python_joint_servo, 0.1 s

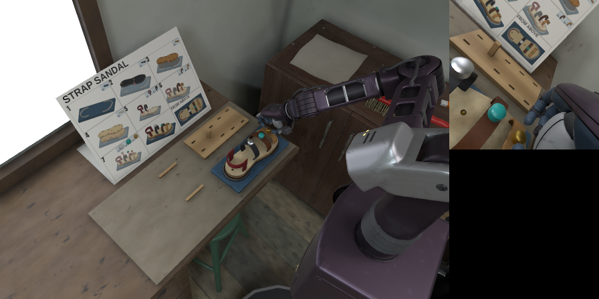R joints 55 93 -88 118 36 -36 65, 386 -394 81, 0 0 -100, 99 -15 0, 14, tips 14 21 91, 14 58 92, 6 37 62, -9 35 53, -19 34 48. Torso joints 733. Base. Camera 137 290 960, 30 -50 -81, -84 -54 3
arm.servo_j([0.953, 1.622, -1.536, 2.051, 0.628, -0.622, 1.129])
arm.gripper.move(0.014)
arm.move_thumb(0.014, 0.021, 0.091)
arm.move_index(0.014, 0.058, 0.092)
arm.move_middle(0.006, 0.037, 0.062)
arm.move_ring(-0.009, 0.035, 0.053)
arm.move_little(-0.019, 0.034, 0.048)
torso.move(0.733)
base.move(0.000, 0.000, 0.000)

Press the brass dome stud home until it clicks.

arm.servo_j([0.963, 1.623, -1.514, 2.049, 0.677, -0.638, 1.086])
arm.move_ring(-0.009, 0.035, 0.054)
arm.move_little(-0.018, 0.034, 0.049)
